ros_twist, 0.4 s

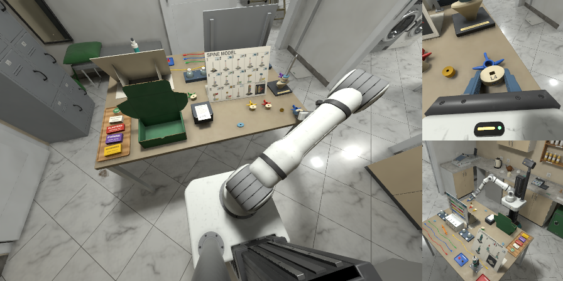R 480 -568 18, 80 -19 -57, -24 -97 0, 46. Base. Head -13 59. Camera -10 135 717, 50 -11 -86, -22 -98 0

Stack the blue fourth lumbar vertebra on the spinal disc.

twist: {linear: {x: 0.034, y: 0.012, z: 0.147}, angular: {x: 0.00, y: 0.00, z: 0.02}}
gripper: {position: 0.037}
cmd_vel: {linear: {x: 0.000, y: 0.000}, angular: {z: 0.000}}
head: {pan: 0.00, tilt: 0.00}
